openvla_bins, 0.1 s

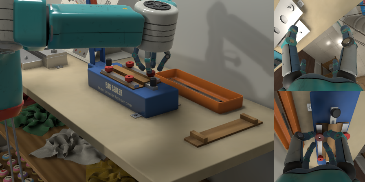R 41 -69 1295, 2 93 36, -97 -6 22, 33, tips 0 -23 123, 23 0 123, 0 23 123, -23 0 123. L -416 -234 1509, 2 94 35, 63 26 -73, 126, tips 0 73 123, 73 0 123, 0 -73 123, -73 0 123. Camera 495, -2 -94 -35

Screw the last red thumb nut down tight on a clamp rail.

128 117 124 128 111 122 74 128 128 128 128 128 128 128 128 128 128 128 128 128 128 128 128 128 128 255 128 128 128 128 128 128 128 128 128 128 128 128
